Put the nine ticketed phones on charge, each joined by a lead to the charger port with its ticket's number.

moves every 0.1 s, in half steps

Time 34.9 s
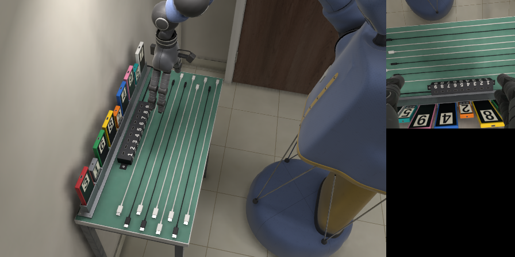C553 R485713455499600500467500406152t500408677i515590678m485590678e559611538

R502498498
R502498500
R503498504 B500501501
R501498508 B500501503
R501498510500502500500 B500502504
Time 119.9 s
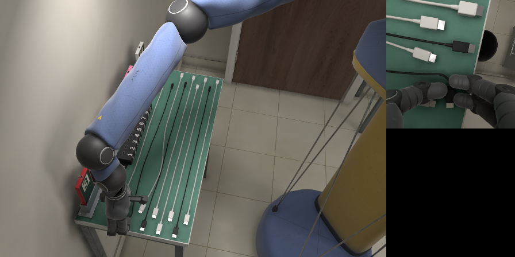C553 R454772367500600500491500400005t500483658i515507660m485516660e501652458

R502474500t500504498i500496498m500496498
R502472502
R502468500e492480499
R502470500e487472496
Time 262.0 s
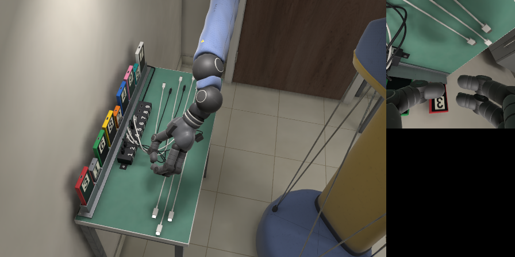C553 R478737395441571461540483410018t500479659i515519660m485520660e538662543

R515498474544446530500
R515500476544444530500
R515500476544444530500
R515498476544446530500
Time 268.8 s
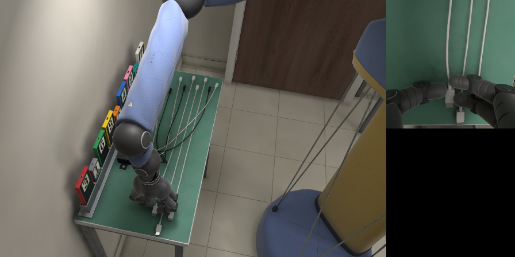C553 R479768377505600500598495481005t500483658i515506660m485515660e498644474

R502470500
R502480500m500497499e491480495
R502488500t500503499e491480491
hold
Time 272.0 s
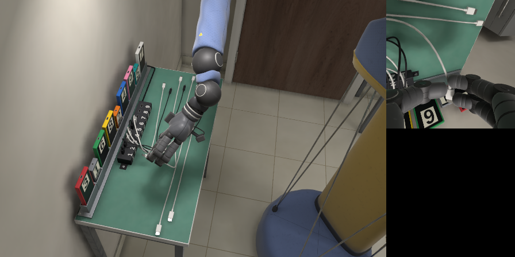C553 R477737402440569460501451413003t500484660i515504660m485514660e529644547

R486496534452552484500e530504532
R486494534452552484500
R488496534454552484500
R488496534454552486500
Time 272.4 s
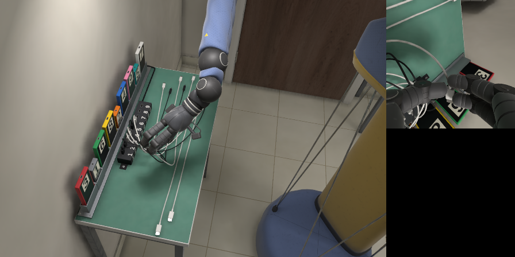C553 R473737410433563461461425446003t500484660i515504660m485514660e536646553

R488496532452552486500
R488498532452552484500
R486496532454552484500e519514510
R486496534454550486500e517512510
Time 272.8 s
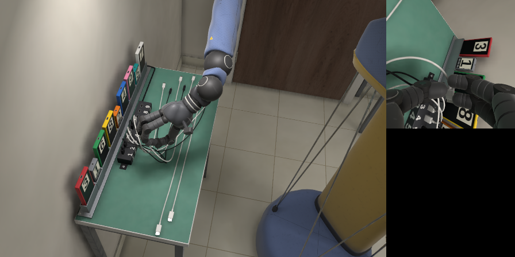C553 R470737417427559466442420486003t500484660i515504660m485514660e541650556

R489498542450548488500e524512515
R495504553447546493500e533514522
R497506567443544497500
R499508573441542500500
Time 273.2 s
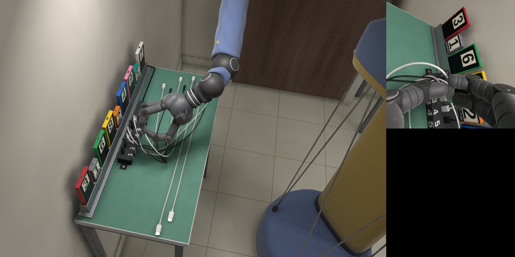C553 R468737429419551471441431542003t500484660i515504660m485514660e547652560

R500510575442540502500
R502512574442540504500
R500512575442542504500
R499510573440542502500e533526506
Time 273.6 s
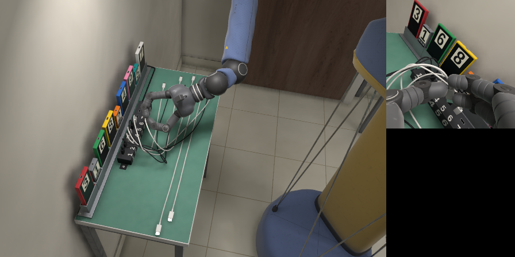C553 R467740445411539476460458581003t500484660i515504660m485514660e556657564

R499510573440540502500e529524502
R499510569444540503500
R496514563448542505500
R489520552457542508500e520562467
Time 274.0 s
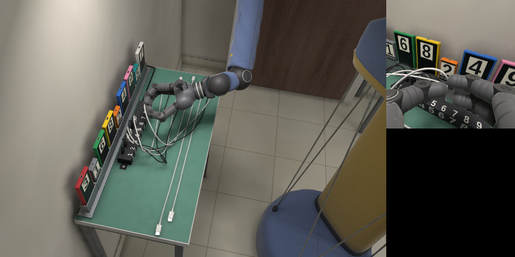C553 R466743460405530489486494599003t500484660i515504660m485514660e562662564

R478530529474542514500e509590434
R471534508490540517500
R471534496498536516500e527620402
R477526497500530512500e539604414
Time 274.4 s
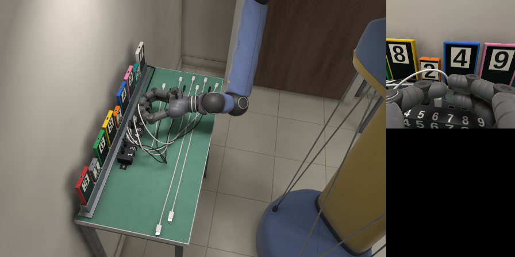C553 R460749463403519511512503599003t500484660i515504660m485514660e565682549

R488518500499522508500e538576436
R496510501501514506500e527548458
Re513524478
hold
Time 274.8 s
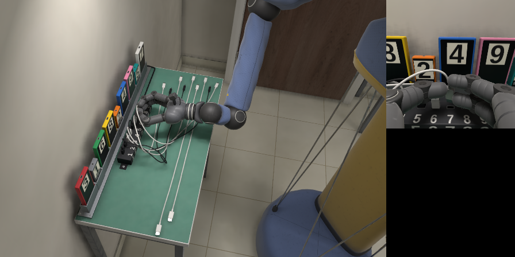C553 R459752464403516519520504598003t500484660i515504660m485514660e571693540

R500498498500502500500
hold
hold
hold
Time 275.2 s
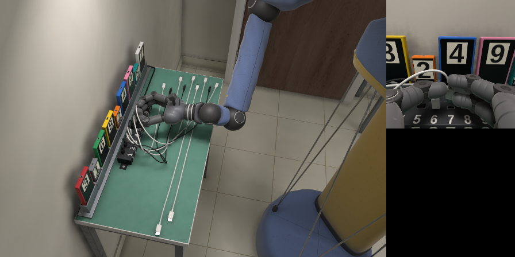C553 R458752464403516520521504598003t500484660i515504660m485514660e571693539

R502498500499490494500e508478533
R500500502497480490500e515456565
R499502508494474489500
R499504506494472489500
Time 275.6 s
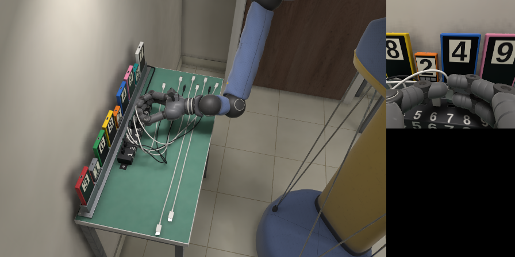C553 R458753464403522507508506599003t500484660i515504660m485514660e573687548

R499504506494472487500
R499502504494472487500
R499500504494476489500
R503502504497480490500
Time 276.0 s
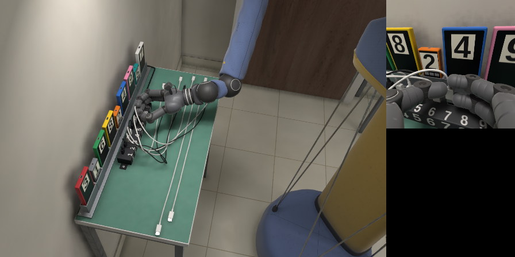C553 R457754464405530490492509599003t500484660i515504660m485514660e570672561

R502500502497486492500
R502498502499492494500
R502496500500496498500
hold
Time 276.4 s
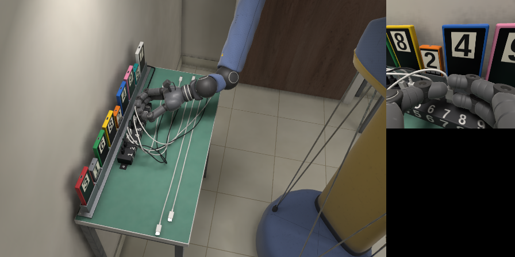C553 R457755465407532485488510599003t500484660i515504660m485514660e568667564

hold
hold
R500500500
R498504500
R500504500
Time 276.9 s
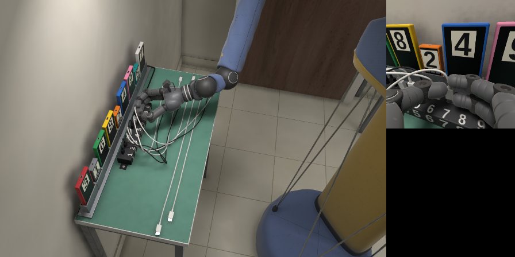C553 R457755465407532485487510599003t500484660i515504660m485514660e568667564

R502502500
R502502500
R502502500
hold
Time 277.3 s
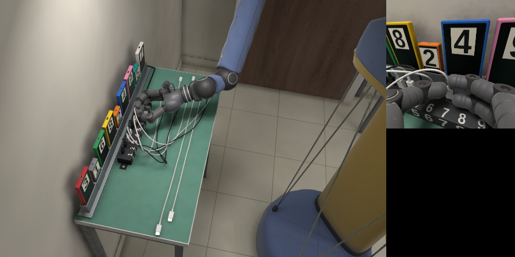C553 R457756465407532485487510599003t500483660i515504660m485514660e569667564

hold
R502504498504500499500t500509494i500494496m500493497
R502508498506500501500t500510494m500492497
R504510497508500501500
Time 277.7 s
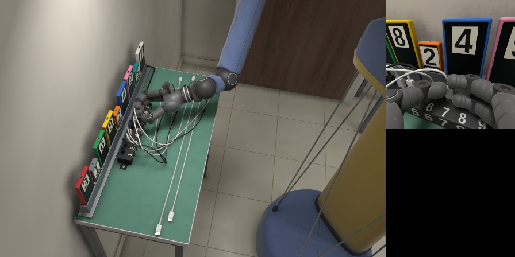C553 R457757465407532485487509599003t500483660i515504660m485513660e568668563

R502510498508500503500
R502512498508500503500
R502516500508498501500
R502518500510498501500
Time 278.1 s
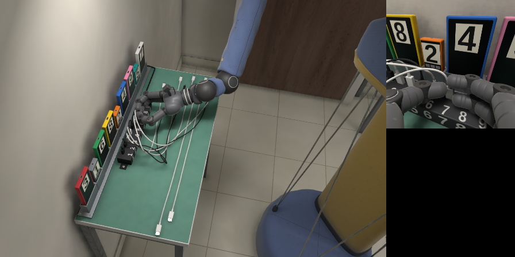C553 R457758464406532486487503599003t500483660i515504660m485513660e569670562

R502514500510500503500
hold
R502516500
hold
